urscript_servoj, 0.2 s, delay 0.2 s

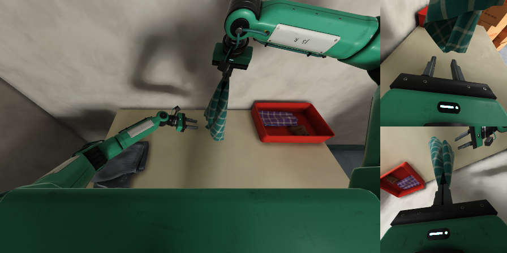R joints 104 36 -87 111 -93 96 -90, 568 -137 523, 29 -8 -95, 27 96 0, 2. L joints 40 25 -63 77 115 -42 -79, 603 -33 167, 7 -93 -36, -100 -8 1, 39. Torso joints 836. Base. Head 0 54. Camera 129 0 817, 58 0 -82, 0 -100 0
servoj([1.8216, 0.6343, -1.5261, 1.9397, -1.6227, 1.6805, -1.5765]) # right
rq_move(250) # right
servoj([0.6946, 0.4358, -1.0982, 1.3361, 2.0076, -0.7292, -1.3838]) # left
rq_move(165) # left
set_torso([0.836])
set_base([0.000, 0.000, 0.0000])
set_head([0.0007, 0.9508])

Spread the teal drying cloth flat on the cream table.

servoj([1.8210, 0.6353, -1.5263, 1.9388, -1.6232, 1.6796, -1.5793]) # right
rq_move(251) # right
servoj([0.7068, 0.3809, -1.0707, 1.2436, 2.0561, -0.8449, -1.4781]) # left
set_head([-0.0017, 0.9516])
